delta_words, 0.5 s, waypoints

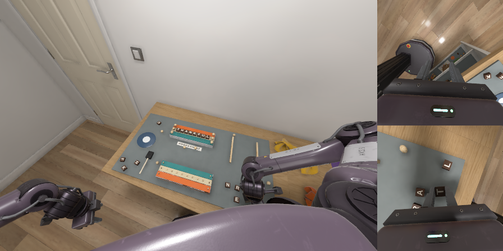R 319 713 118, 37 92 -8, 5 -11 -99, 25. L -384 667 72, -1 100 -1, -35 1 94, 47. Base. Head -14 50. Camera 1577, 0 77 64, 100 0 0

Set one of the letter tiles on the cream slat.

R left 85 up 10 away 36 tipnear 9 ccw 55 tipleft 18 close 25 L right 0 tipaway 0 B500500500
